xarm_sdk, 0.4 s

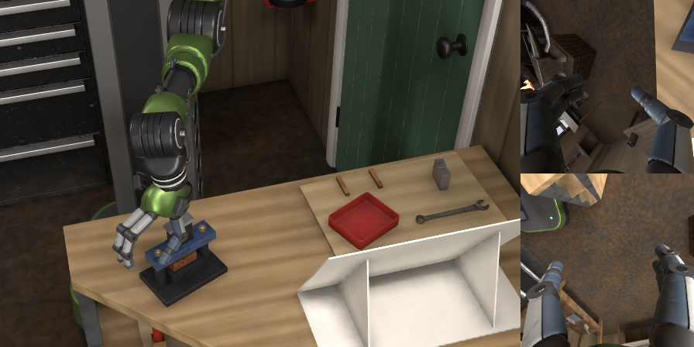R 661 -198 184, 0 0 -100, 100 0 0, 126, tips 0 -75 146, 12 74 147, -12 74 147. L 721 171 206, 49 -32 -81, -54 62 -57, 68, tips 0 43 143, 12 -41 144, -12 -41 144. Base. Camera 1667 448 1285, -74 -6 -67, -8 100 0
right.set_servo_cartesian([661.3, -198.2, 184.0, -179.8, 0.0, 90.0])
right.set_gripper_position(850)
right.move_thumb(0.0, -74.9, 145.6)
right.move_index(11.5, 73.6, 146.7)
right.move_middle(-11.5, 73.6, 146.7)
left.set_servo_cartesian([721.3, 171.2, 206.2, -145.0, 7.5, -133.4])
left.set_gripper_position(457)
left.move_thumb(0.0, 43.4, 143.4)
left.move_index(11.5, -41.5, 143.5)
left.move_middle(-11.5, -41.5, 143.5)
base.move(0.0, 0.0, 0.0)

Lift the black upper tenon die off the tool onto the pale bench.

right.set_servo_cartesian([661.6, -198.1, 183.8, -179.8, 0.0, 90.0])
left.set_servo_cartesian([688.5, 155.0, 209.3, -151.8, 14.9, -166.7])
left.set_gripper_position(311)
left.move_thumb(0.0, 34.2, 134.0)
left.move_index(11.5, -32.5, 132.8)
left.move_middle(-11.5, -32.5, 132.8)
base.move(0.1, -0.1, 0.0)
